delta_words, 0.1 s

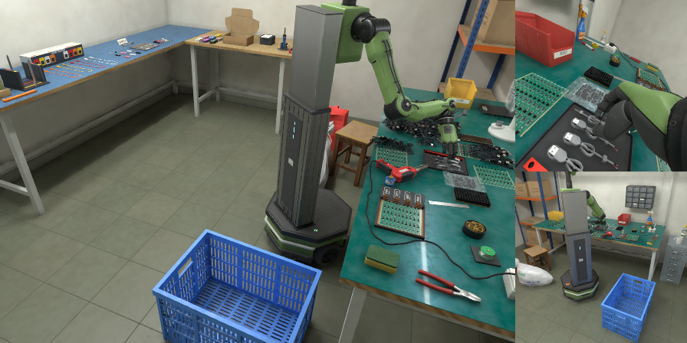R 904 767 1383, 23 97 -8, -27 -2 -96, 16, tips 15 31 124, 24 63 125, 6 63 125, -10 40 66. Base. Camera 1594, 2 54 84, 100 -4 0

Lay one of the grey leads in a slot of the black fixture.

R right 19 up 3 near 5 tipaway 1 cw 6 tipleft 3t500500500i500501500m500500500r500500500 B500500500
